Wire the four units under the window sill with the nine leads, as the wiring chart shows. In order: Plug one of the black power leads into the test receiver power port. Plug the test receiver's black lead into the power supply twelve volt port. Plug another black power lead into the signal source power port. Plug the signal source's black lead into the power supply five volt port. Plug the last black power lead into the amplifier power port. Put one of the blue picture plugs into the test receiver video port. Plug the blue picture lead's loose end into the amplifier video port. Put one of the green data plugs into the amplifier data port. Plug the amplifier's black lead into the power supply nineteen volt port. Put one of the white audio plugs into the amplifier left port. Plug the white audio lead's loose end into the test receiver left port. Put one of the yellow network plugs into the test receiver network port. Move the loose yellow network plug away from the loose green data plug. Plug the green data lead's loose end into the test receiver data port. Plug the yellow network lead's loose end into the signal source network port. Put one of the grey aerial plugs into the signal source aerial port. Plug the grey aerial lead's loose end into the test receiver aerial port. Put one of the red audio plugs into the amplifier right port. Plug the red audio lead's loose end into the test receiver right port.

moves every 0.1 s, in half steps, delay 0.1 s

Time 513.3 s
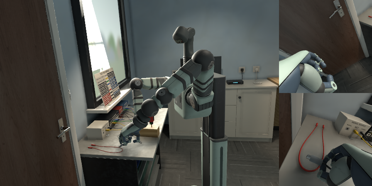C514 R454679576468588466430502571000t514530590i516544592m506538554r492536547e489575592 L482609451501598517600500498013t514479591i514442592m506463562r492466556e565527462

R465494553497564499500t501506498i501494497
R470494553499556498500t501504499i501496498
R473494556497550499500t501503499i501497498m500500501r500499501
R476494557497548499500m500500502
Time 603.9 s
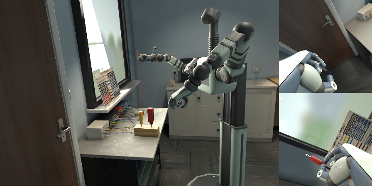C514 R493533688432466435427531561000t514530590i516545592m506537555r492535549e603576718 L540584479499599517600500506013t514479591i514442592m506463562r492466556e622503496

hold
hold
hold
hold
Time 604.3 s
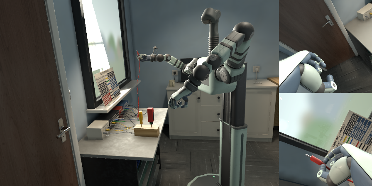C514 R493533688432466435427531561000t514530590i516545592m506537555r492535549e603576718 L540584479499599517600500506013t514479591i514442592m506463562r492466556e622503496

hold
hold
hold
R504518500
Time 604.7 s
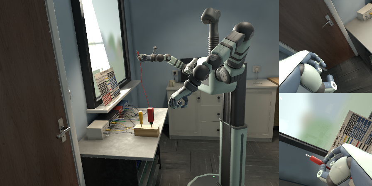C514 R493533688432466435427531561000t514530590i516545592m506537555r492535549e603576718 L540584479499599517600500506013t514479591i514442592m506463562r492466556e622503496

R505538502499500498500
R505548502499500496500
R506548504499500496500
R507548508500500496500
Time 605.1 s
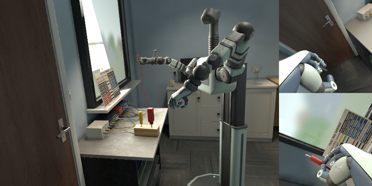C514 R494541689431466436427533560000t514530590i516545592m506537555r492535549e606579718 L540584479499599517600500506013t514479591i514442592m506463562r492466556e622503496

R507546512500502496500
R510544520500504494500
R513542527501504491500
R515540533501506491500
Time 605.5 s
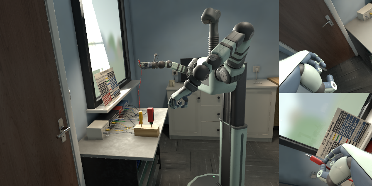C514 R495552692428470437430536562000t514530590i516545592m506537555r492535549e611583716 L540584479499599517600500506013t514479591i514442592m506463562r492466556e622503496

R515540533501506491500
R514542531503506490500
R514544531503508490500
R515554533505512485500
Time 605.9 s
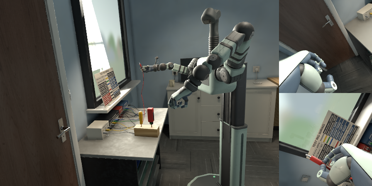C514 R498563701423476441437541566000t514530590i516545592m506537555r492535549e618586715 L540584479499599517600500506013t514479591i514442592m506463562r492466556e622503496

R515564533505514481500
R517568532506514478500
R517572532506514478500
R515572533506514478500
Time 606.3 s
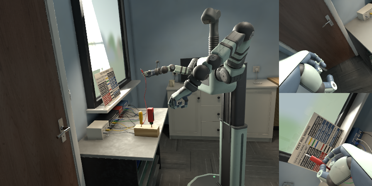C514 R500577707415490448450546573000t514530590i516545592m506537555r492535549e621585714 L540584479499599517600500506013t514479591i514442592m506463562r492466556e622503496

R514570531506516476500
R516572530507516475500
R516570528507514475500e503496501
R514568525509512473500e491490506
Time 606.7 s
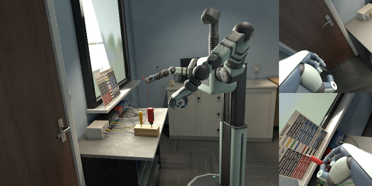C514 R504596715409511459469550581000t514530590i516545592m506537555r492535549e624584714 L540584479499599517600500506013t514479591i514442592m506463562r492466556e622503496

R513566521511510468500e483482511
R512566519513510467500e477476513
R509566518513510467500t501504498i501496498r500500501e471474514
R511566517511510468500
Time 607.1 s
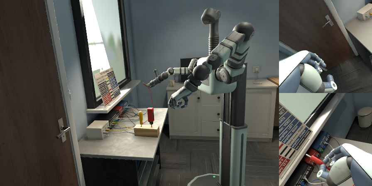C514 R506610720412533467486548586000t514530590i516545592m506537555r492535549e621581716 L540584479499599517600500506013t514479591i514442592m506463562r492466556e622503496

R512566519510510466500
R512568519512510465500
R509564518513510467500
R509556516510510472500i500497498
